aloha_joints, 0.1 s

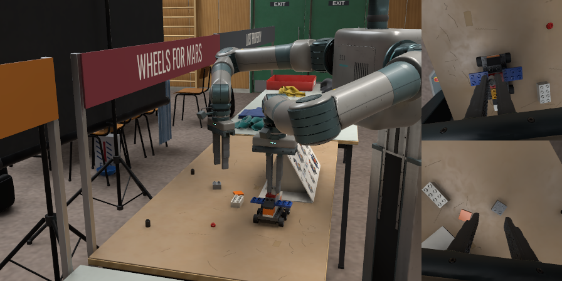R joints 82 61 -103 127 -105 77 -119, 455 -309 102, 0 0 -100, 13 -99 0, 52. L joints 79 19 -99 126 74 -86 -21, 404 16 112, 0 0 -100, 77 -64 0, 14. Torso joints 734. Base. Camera 1033 1216 623, -32 -91 -26, -94 34 -1
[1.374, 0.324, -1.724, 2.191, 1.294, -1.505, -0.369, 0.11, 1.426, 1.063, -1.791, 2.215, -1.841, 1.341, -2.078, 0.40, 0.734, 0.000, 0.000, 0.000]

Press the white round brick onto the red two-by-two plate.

[1.373, 0.321, -1.724, 2.179, 1.294, -1.503, -0.377, 0.00, 1.427, 1.063, -1.791, 2.213, -1.839, 1.341, -2.080, 0.40, 0.733, 0.000, 0.000, 0.000]
